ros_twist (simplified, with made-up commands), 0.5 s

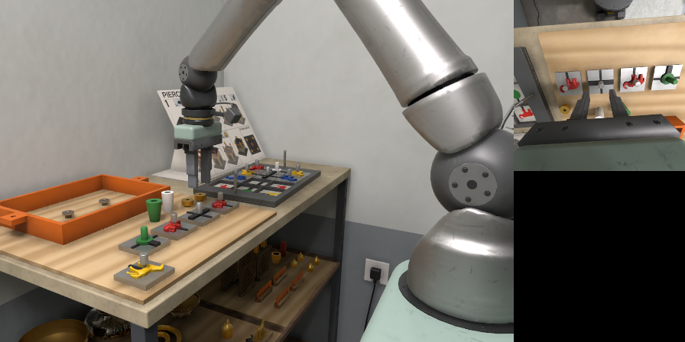R 563 -137 98, 1 0 -100, -3 100 0, 36. Base. Camera 52 559 328, 46 -86 -24, -88 -47 1

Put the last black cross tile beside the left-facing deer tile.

twist: {linear: {x: -0.002, y: 0.007, z: -0.030}, angular: {x: 0.00, y: 0.00, z: 0.01}}
gripper: {position: 0.036}
cmd_vel: {linear: {x: 0.000, y: 0.000}, angular: {z: 0.000}}
